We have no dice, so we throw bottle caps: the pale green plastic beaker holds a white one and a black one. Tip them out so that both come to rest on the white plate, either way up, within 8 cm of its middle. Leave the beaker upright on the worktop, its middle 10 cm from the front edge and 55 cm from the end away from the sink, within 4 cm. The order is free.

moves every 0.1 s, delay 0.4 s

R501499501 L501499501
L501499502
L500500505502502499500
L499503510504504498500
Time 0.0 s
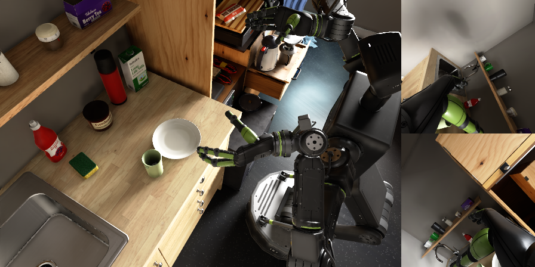C556 R548619418419503442442496581096t515488623i521606624m504606625r487607622l472604602e620645492 L514642345420502559558483579096t515512623i521394624m504394625r487393622l472396602e570682278

L497506516507507496500e500500500
L495509521510509494500e501499499
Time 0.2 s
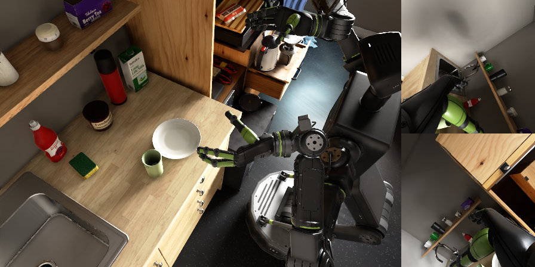C556 R548619418419504442442496581096t515488623i521606624m504606625r487607622l472604602e620645492 L513642345420502560558482579096t515512623i521394624m504394625r487393622l472396602e570682278

L495513526513511491500e497502501
L496515531517513488500e495503502
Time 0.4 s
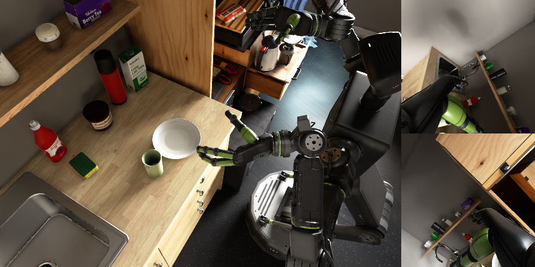C556 R548619417419504442442496581096t515488623i521606624m504606625r487607622l472604602e620645492 L513643348422502563561478576096t515512623i521394624m504394625r487393622l472396602e568683279

L497518535520515485500e496503501
L500520537524516481500e495504502
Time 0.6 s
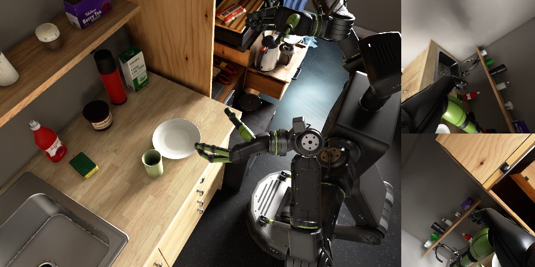C556 R548619418419504442442496581096t515488623i521606624m504606625r487607622l472604602e620645492 L512645351426501567564471571096t515512623i521394624m504394625r487393622l472396602e569683279

L502521539528516477500e494505503
L504520541531515472500e495505503
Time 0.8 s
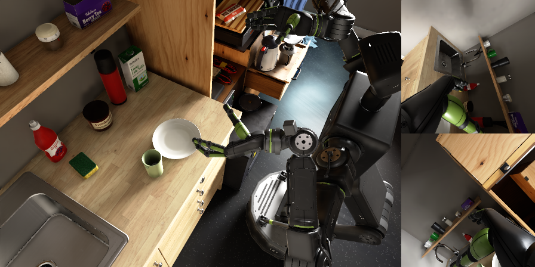C556 R548619417419504442442496581096t515488623i521606624m504606625r487607622l472604602e620645492 L511649358432498574567457560096t515512623i521394624m504394625r487393622l472396602e568683279

L507520540534514467500e495503503
L509518539537512462500e496504502
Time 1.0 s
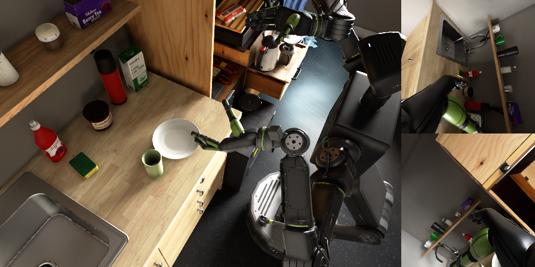C556 R548619418419504442442496581096t515488623i521606624m504606625r487607622l472604602e620645492 L511653366441493580566438543096t515512623i521394624m504394625r487393622l472396602e567684280

L509515536539510457500e496505503
L508511532541508451500
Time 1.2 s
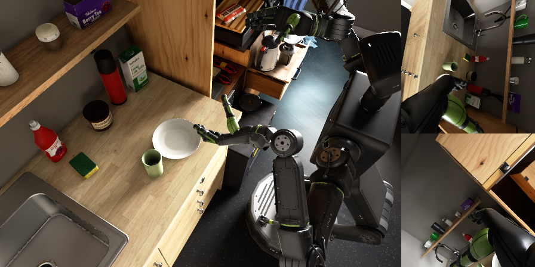C556 R548619417419504442442496581096t515488623i521606624m504606625r487607622l472604602e620645492 L512659377449483584549414512096t515512623i521394624m504394625r487393622l472396602e566685280

L505508528541505447500
L502505523541503443500
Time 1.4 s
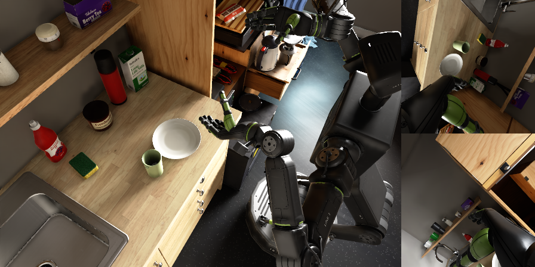C556 R548619418419504442442496581096t515488623i521606624m504606625r487607622l472604602e620645492 L514662383450476583529405491096t515512623i521394624m504394625r487393622l472396602e564686281

L497503517541502440500
L491501511541500438500
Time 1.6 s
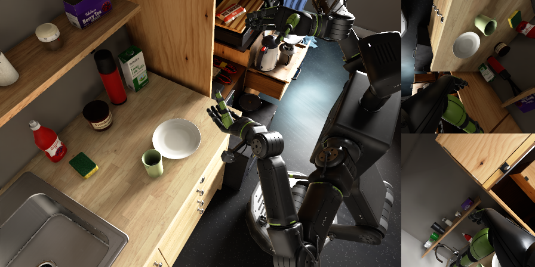C556 R548619418419504442442496581096t515488623i521606624m504606625r487607622l472604602e620645492 L515665390444471578492408461096t515512623i521394624m504394625r487393622l472396602e564687281

L486502506539498438500
L482504502538497438500
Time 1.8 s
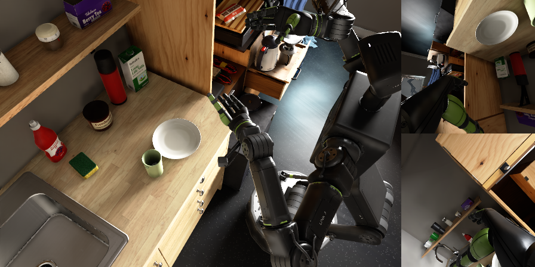C556 R548619418419504442442496581096t515488623i521606624m504606625r487607622l472604602e620645492 L515666394434475570457436436096t515512623i521394624m504394625r487393622l472396602e562689282

L478506497538495440500
L475510493537494442500
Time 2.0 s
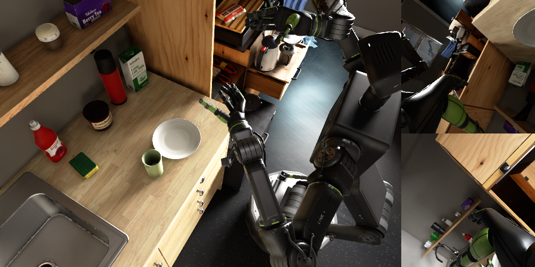C556 R548619418419504442442496581096t515488623i521606624m504606625r487607622l472604602e620645492 L512668397423493563437497422096t515512623i521394624m504394625r487393622l472396602e563689282

L474514489536492445500
L474517484536490448500
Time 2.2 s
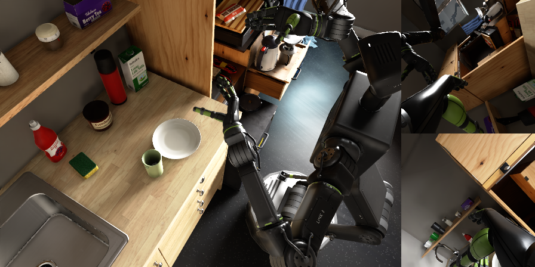C556 R548619418419504442442496581096t515488623i521606624m504606625r487607622l472604602e620645492 L507670396422512561450547427096t515512623i521394624m504394625r487393622l472396602e562690282

L473521480536488451500
L474525477535486456500
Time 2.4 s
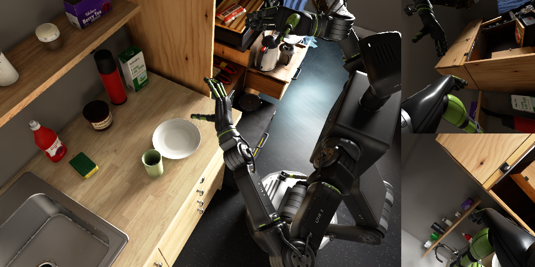C556 R548619418419504442442496581096t515488623i521606624m504606625r487607622l472604602e620645492 L501673394428529563482580443096t515512623i521394624m504394625r487393622l472396602e562690282

L476529474532484460500
L479532472530482463500
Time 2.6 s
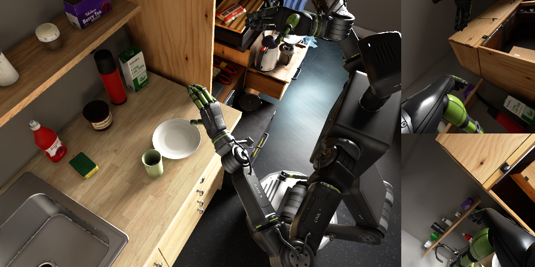C556 R548619418419504442442496581096t515488623i521606624m504606625r487607622l472604602e620645492 L496678390436539566521592466096t515512623i521394624m504394625r487393622l472396602e563690282

L483533470528481467500
L487534469525480472500
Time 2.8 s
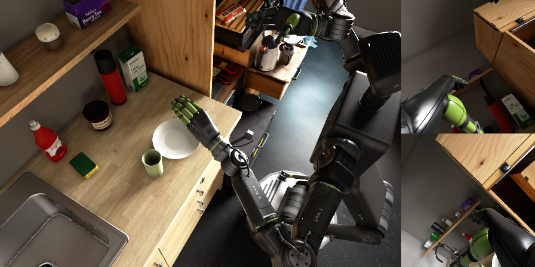C556 R548619418419504442442496581096t515488623i521606624m504606625r487607622l472604602e620645492 L491683387441541569546588487096t515512623i521394624m504394625r487393622l472396602e563689282

L491532469522480476500
L495530471519480480500
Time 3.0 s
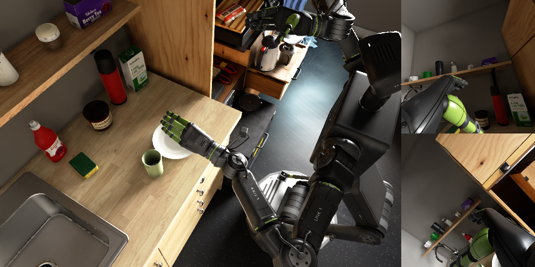C556 R548619418419504442442496581096t515488623i521606624m504606625r487607622l472604602e620645492 L486690380443542571569571514096t515512623i521394624m504394625r487393622l472396602e563688282

L498528472516481483500
L501525475513484486500
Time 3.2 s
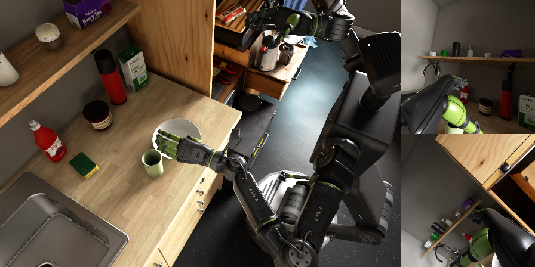C556 R548619418419504442442496581096t515488623i521606624m504606625r487607622l472604602e620645492 L483698373442541570579549537096t515512623i521394624m504394625r487393622l472396602e564687281

L502521478510486488500
L503516483508488491500
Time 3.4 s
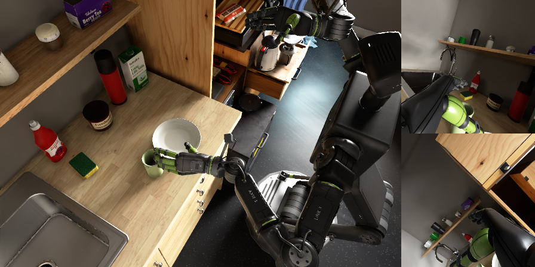C556 R548619418419504442442496581096t515488623i521606624m504606625r487607622l472604602e620645492 L481705367438540567578529555096t515512623i521394624m504394625r487393622l472396602e564687281

L503512487506490494500
L502507492503493496500
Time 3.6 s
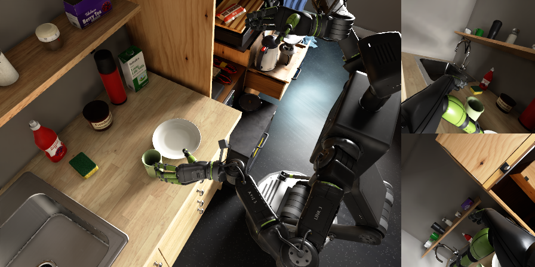C556 R548619418419504442442496581096t515488623i521606624m504606625r487607622l472604602e620645492 L480711361434541563573514567096t515512623i521394624m504394625r487393622l472396602e564686281

L501502497501497498500
L501499499e500495501
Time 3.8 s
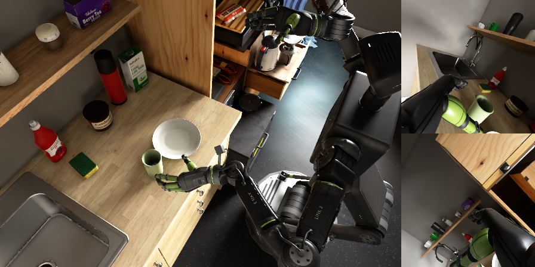C556 R548619418419504442442496581096t515488623i521606624m504606625r487607622l472604602e620645492 L481715356431542560567505574096t515512623i521394624m504394625r487393622l472396602e565686281

hold
hold
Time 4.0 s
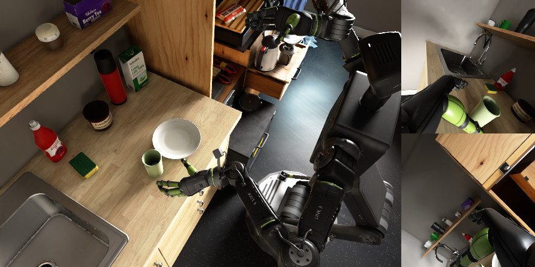C556 R548619418419504442442496581096t515488623i521606624m504606625r487607622l472604602e620645492 L481717354429542557563500578096t515512623i521394624m504394625r487393622l472396602e564686281

hold
hold
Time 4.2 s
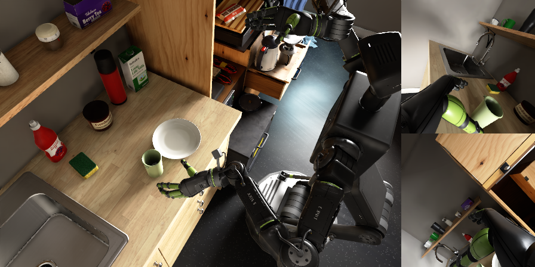C556 R548619418419504442442496581096t515488623i521606624m504606625r487607622l472604602e620645492 L481718354429542556562500578096t515512623i521394624m504394625r487393622l472396602e564685281

hold
L502497501
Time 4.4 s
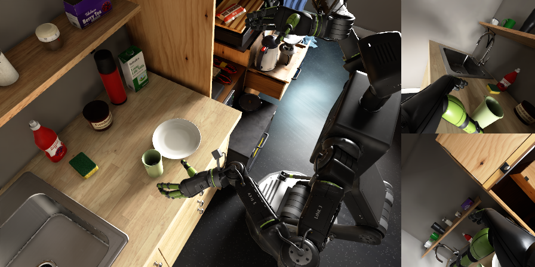C556 R548619418419504442442496581096t515488623i521606624m504606625r487607622l472604602e620645492 L481718354429543556562500578096t515512623i521394624m504394625r487393622l472396602e564685281

hold
L502498501
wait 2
L495504507
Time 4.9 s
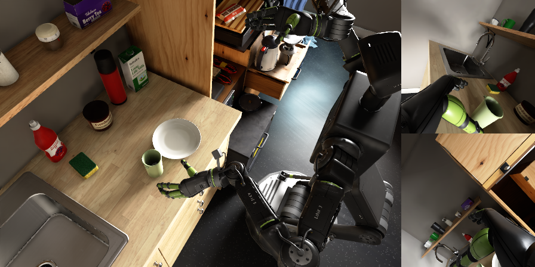C556 R548619418419504442442496581096t515488623i521606624m504606625r487607622l472604602e620645492 L481717354429543556562500578096t515512623i521394624m504394625r487393622l472396602e564685281

L488509514t500496501i500504501m500504500r500504500l500503502
L480514519i500502501m500501500
L476516522i500503501m500504500r500504500
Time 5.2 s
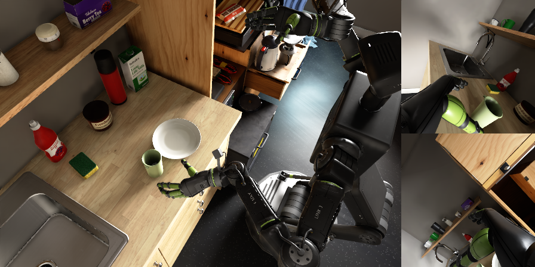C556 R548619418419504442442496581096t515488623i521606624m504606625r487607622l472604602e620645492 L481717354429543556562500578096t515512623i521394624m504394625r487393622l472396602e564685281

L475516523t500497501i500502501m500501500r500504500l500503501
L477514522t500492502i500505501m500502500r500506500l500504502
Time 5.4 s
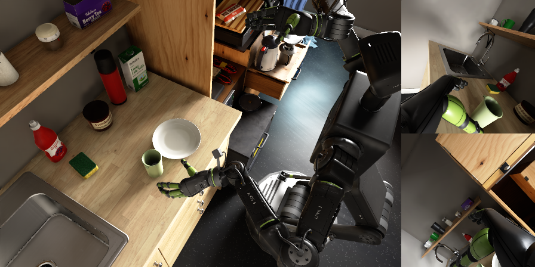C556 R549619418419503442442496581096t515488623i521606624m504606625r487607622l472604602e620645492 L479719357429543557562500578096t515511623i521395625m504394625r487394622l472396602e562694283

L482511518t500495500i500504500m500505500l500502501
L486508514i500507499r500505500l500504502
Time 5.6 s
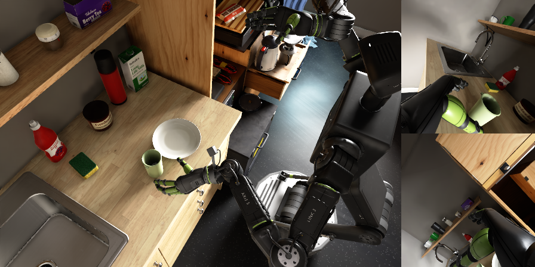C556 R548619418419504442442496581096t515488623i521606624m504606625r487607622l472604602e620645492 L474722360429543557562500578096t515508624i521397625m504396625r488397622l472398604e558708288

L490505509t500500499m500505500l500501500
L492504507t500498499i500499498m500505500l500501501
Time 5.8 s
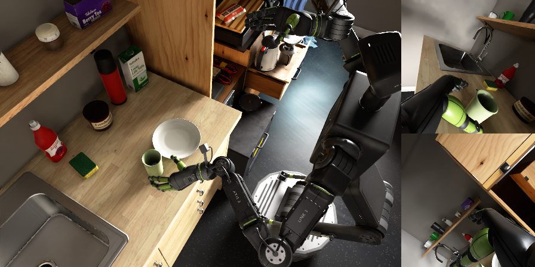C556 R548619418419504442442496581096t515488623i521606624m504606625r487607622l472604602e620645492 L469726365429543556562500578095t515507624i521398626m504397625r488399622l472400605e555717294

L496502504t499500500m500501500r500501500l500501501
Lt500494500i500500501m500502500
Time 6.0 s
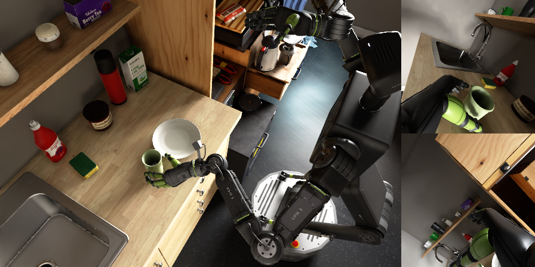C556 R548619418419504442442496581096t515488623i521606624m504606625r487607622l472604602e620645492 L464729369429543556562500578084t515502625i521405627m504401625r488403622l472402606e553721299

Lt500499500i500502500m500502500
Lt500495500i500505500m500505500r500505500l501504502
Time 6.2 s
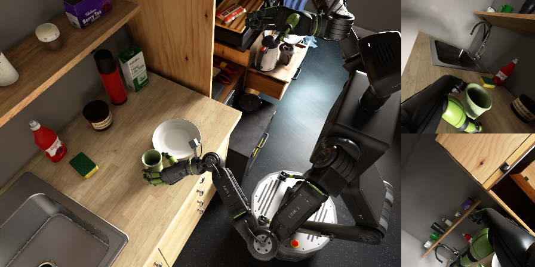C556 R548619418419504442442496581096t515488623i521606624m504606625r487607622l472604602e620645492 L462730371429542556562500578082t515502624i521407625m504403625r488405622l472403606e552723301

Lt500496500i500503500m500505500l500505502
Lt500495500i500504500m500505500r500505500
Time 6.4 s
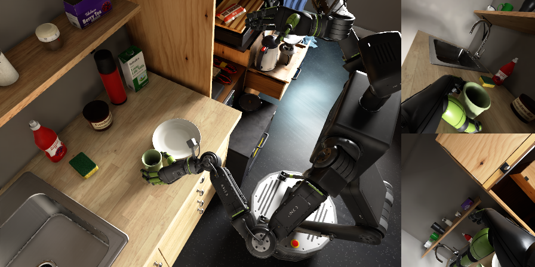C556 R548619418419504442442496581096t515488623i521606624m504606625r487607622l472604602e620645492 L461731371429542556562500578082t515501624i521404625m504404625r488405622l472403606e552724302

Lt500495500i500504500m500505500r500505500l500505501
Lt500496500m500505500r500505500l500505500
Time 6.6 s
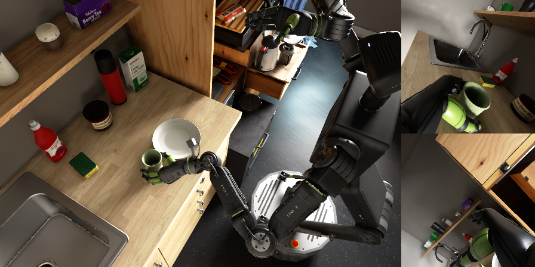C556 R548619418419504442442496581096t515488623i521606624m504606625r487607622l472604602e620645492 L461730371429542556562500578077t515498624i521407626m504406625r488406622l472406607e552724302

Lt500496500i500504500m500505500r500505500l500504500
Lt500496500i500504500m500505500r500505500l500504500
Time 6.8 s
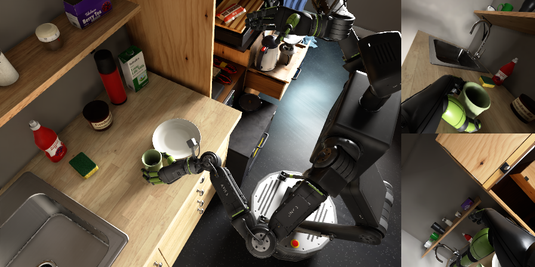C556 R548619418419504442442496581096t515488623i521606624m504606625r487607622l472604602e620645492 L461730371429542556562500578072t515496624i521409626m504409625r488410622l472409609e552724302

Lt500496500i500504500m500505500r500505500l500505500
Lt500501500i500504500m499500500r500505500l500505500
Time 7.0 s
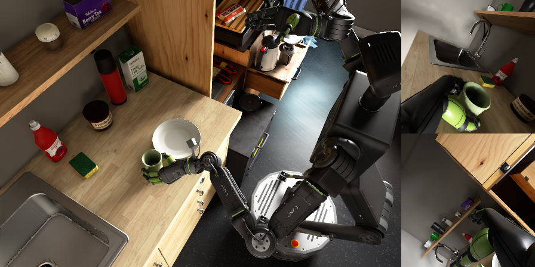C556 R548619418419504442442496581096t515488623i521606624m504606625r487607622l472604602e620645492 L461730371429542556562500578067t515493624i521411626m504412625r488412622l472412609e552724302

Lt500497500i500501500m500501500r500503500l500501500
Lt500490500i500502500m500501500r500501500
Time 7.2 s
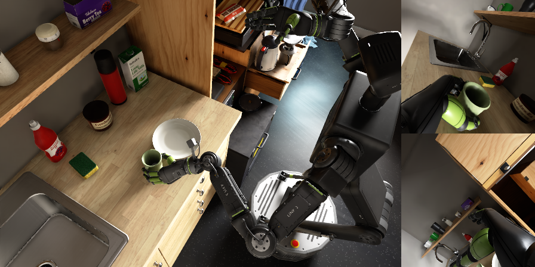C556 R548619418419504442442496581096t515488623i521606624m504606625r487607622l472604602e620645492 L461730371429542556562500578063t515492624i521413626m504415625r488415622l472415609e552723302

Lt501483499i500504500m500503500
Li500505500r500501500
